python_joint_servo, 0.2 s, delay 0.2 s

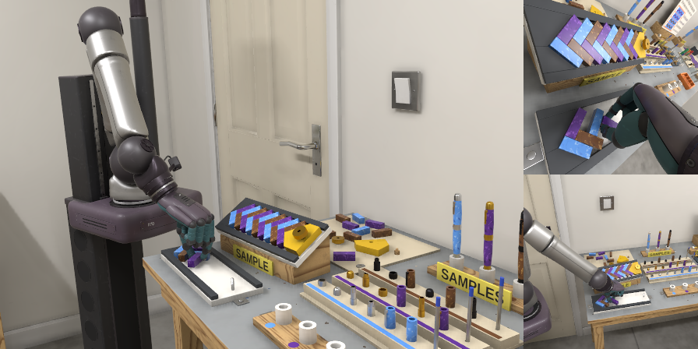R joints 60 18 28 123 50 28 -96, 434 -131 892, 0 0 -100, 94 34 0, 3, tips 16 33 124, 16 58 125, 6 45 63, -10 43 56, -22 42 51. Torso joints 610. Base. Camera 1246 -856 1295, -64 74 -22, 76 65 -4
arm.servo_j([1.039, 0.313, 0.497, 2.138, 0.878, 0.482, -1.682])
arm.gripper.move(0.003)
arm.move_thumb(0.016, 0.033, 0.124)
arm.move_index(0.016, 0.058, 0.125)
arm.move_middle(0.006, 0.045, 0.063)
arm.move_ring(-0.010, 0.043, 0.056)
arm.move_little(-0.022, 0.042, 0.051)
torso.move(0.610)
base.move(0.000, 0.000, 0.000)

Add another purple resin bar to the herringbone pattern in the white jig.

arm.servo_j([1.045, 0.289, 0.522, 2.183, 0.919, 0.458, -1.707])
arm.gripper.move(0.000)
arm.move_thumb(0.016, 0.034, 0.123)
arm.move_index(0.016, 0.057, 0.125)
arm.move_ring(-0.010, 0.042, 0.056)
arm.move_little(-0.021, 0.042, 0.051)
